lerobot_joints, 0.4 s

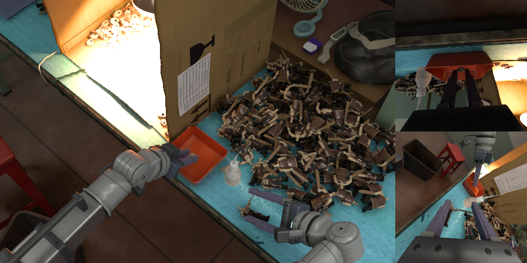R joints 23 88 102 59 -96 37, 650 -210 76, 25 82 -52, 74 18 65, 52. L joints -14 52 81 3 -43 -3, 733 -14 37, 70 -21 -68, 28 96 -1, 18. Torso joints 460. Camera 177 -300 1045, 51 24 -82, 42 -91 -1
{"right_j1.pos": 23.5, "right_j2.pos": 88.1, "right_j3.pos": 102.0, "right_j4.pos": 58.8, "right_j5.pos": -95.8, "right_j6.pos": 37.5, "right_grip.pos": 65, "left_j1.pos": -14.4, "left_j2.pos": 51.5, "left_j3.pos": 81.1, "left_j4.pos": 2.8, "left_j5.pos": -43.0, "left_j6.pos": -2.8, "left_grip.pos": 22, "t1.pos": 460.0}

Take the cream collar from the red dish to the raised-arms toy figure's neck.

{"right_j1.pos": 25.1, "right_j2.pos": 100.6, "right_j3.pos": 114.4, "right_j4.pos": 58.8, "right_j5.pos": -101.2, "right_j6.pos": 44.9, "right_grip.pos": 65, "left_j1.pos": -10.7, "left_j2.pos": 13.1, "left_j3.pos": 42.1, "left_j4.pos": 12.1, "left_j5.pos": -27.5, "left_j6.pos": -8.3, "left_grip.pos": 0, "t1.pos": 460.0}
